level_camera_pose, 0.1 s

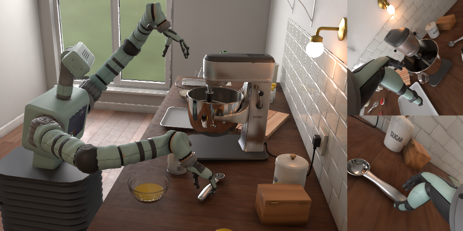R 125 698 1085, 9 98 16, 85 0 -52, 41, tips 13 13 104, 17 66 106, 4 66 105. L 14 329 1556, 0 100 0, -99 0 16, 81, tips 13 10 103, 18 -89 104, 3 -89 105. Camera 734, 1 36 93, 100 -2 0
R531675521509598516585500448041t500500500i500500500m500500500 L503582639500600500401500516081t500500500i500500500m500500500

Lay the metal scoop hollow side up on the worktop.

R530662520509598515585500448045t500497500i500502500m500502500
